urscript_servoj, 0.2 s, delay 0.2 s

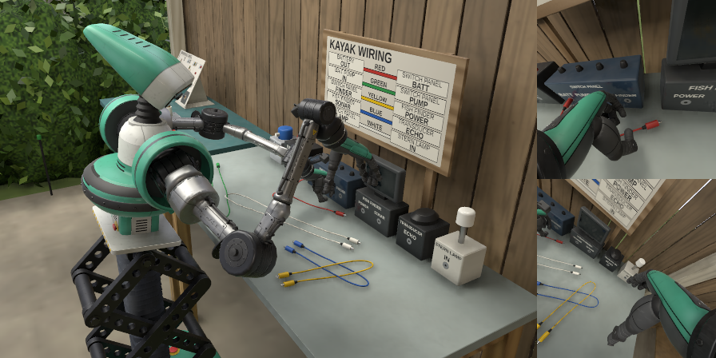R joints 27 67 34 114 74 -111 11, 390 -452 320, 0 0 -100, 100 0 0, 96, tips 15 -12 123, 21 106 124, 4 106 125, -13 107 122, -28 104 102. L joints 88 11 -95 76 -139 69 -66, 623 -67 43, 16 -33 -93, -88 -48 1, 13, tips 18 -27 106, 18 -67 107, 6 -44 74, -10 -40 66, -22 -39 60. Torso joints 230. Base. Camera -259 -1261 805, 43 80 -42, 88 -48 -1
servoj([0.4675, 1.1640, 0.5934, 1.9920, 1.2991, -1.9408, 0.1868]) # right
rq_move(0) # right
set_thumb([0.015, -0.012, 0.123]) # right
set_index([0.021, 0.106, 0.124]) # right
set_middle([0.004, 0.106, 0.125]) # right
set_ring([-0.013, 0.107, 0.122]) # right
set_little([-0.028, 0.104, 0.102]) # right
servoj([1.5429, 0.1838, -1.6629, 1.3331, -2.4228, 1.2121, -1.1553]) # left
rq_move(221) # left
set_thumb([0.018, -0.027, 0.106]) # left
set_index([0.018, -0.067, 0.107]) # left
set_middle([0.006, -0.044, 0.074]) # left
set_ring([-0.010, -0.040, 0.066]) # left
set_little([-0.022, -0.039, 0.060]) # left
set_torso([0.230])
set_base([0.000, 0.000, 0.0000])

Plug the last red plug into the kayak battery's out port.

servoj([1.5383, 0.1739, -1.6712, 1.3194, -2.4343, 1.1596, -1.1909]) # left
set_thumb([0.017, -0.027, 0.106]) # left
set_index([0.018, -0.066, 0.107]) # left
set_little([-0.021, -0.039, 0.060]) # left
set_base([0.000, 0.000, -0.0002])
